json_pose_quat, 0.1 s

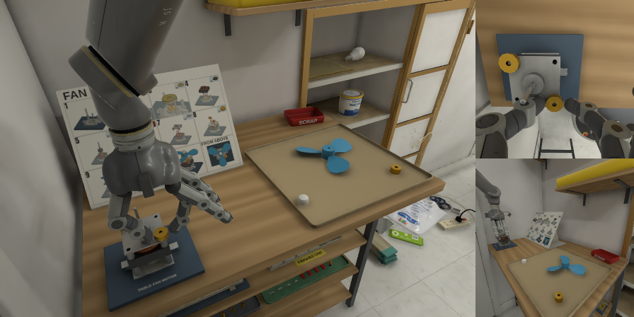R 514 460 111, 0 0 -100, -4 -100 0, 28, tips 0 -27 176, 30 112 167, 0 24 178, -30 116 164. Base. Camera 117 463 488, 78 -32 -55, -41 -91 -5
{"arm": {"position": [0.514, 0.460, 0.111], "rotation": [0.001, -1.000, 0.019, 0.002], "gripper": 0.028, "thumb": [0.000, -0.027, 0.176], "index": [0.030, 0.112, 0.167], "middle": [0.000, 0.024, 0.178], "ring": [-0.030, 0.116, 0.164]}, "base": [0.000, 0.000, 0.000]}

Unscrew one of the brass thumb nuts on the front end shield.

{"arm": {"rotation": [0.001, -1.000, 0.016, 0.002], "gripper": 0.024, "thumb": [0.000, -0.024, 0.176], "index": [0.030, 0.125, 0.157], "middle": [0.000, 0.020, 0.178], "ring": [-0.030, 0.125, 0.156]}}
